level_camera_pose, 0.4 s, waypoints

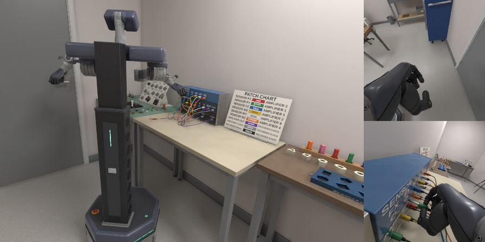R 40 311 1686, 46 88 8, 64 -26 -72, 2, tips 19 35 106, 19 58 108, 6 45 63, -10 43 55, -22 42 51. L -980 249 1552, -26 90 35, 53 -17 83, 11, tips 17 -28 107, 17 -66 107, 6 -43 74, -10 -41 66, -22 -39 59. Base. Camera 496, 2 30 95, 100 -6 0
R510578672546588508564474428002t500500500i500500500m500500500r500500500l500500500 L255562638474590535553483583011t500500500i500500500m500500500r500500500l500500500 B500500500

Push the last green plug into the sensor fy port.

R511577673545589507564474428000t501509496i501492496r499500500 Lm500500501r500500499
